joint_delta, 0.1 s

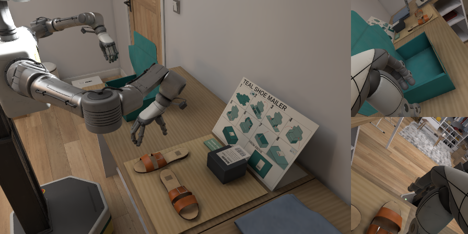R joints 60 84 -61 113 119 -109 -132, 443 -434 156, 0 0 -100, -100 3 0, 104, tips 9 -10 133, 25 107 136, 7 113 135, -11 113 131. L joints 24 78 -13 129 107 -66 -27, 485 291 196, 2 -9 -100, -25 96 -10, 35, tips 14 -25 134, 25 -76 135, 6 -77 135, -11 -77 131. Torso joints 699. Base. Camera 143 -1246 857, 37 73 -57, 89 -45 0

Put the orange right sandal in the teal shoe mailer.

R499499499497499499498501t500500500i500505498m500500500r500500500 L505498495501494500508501t500500500m500501500 B500500500
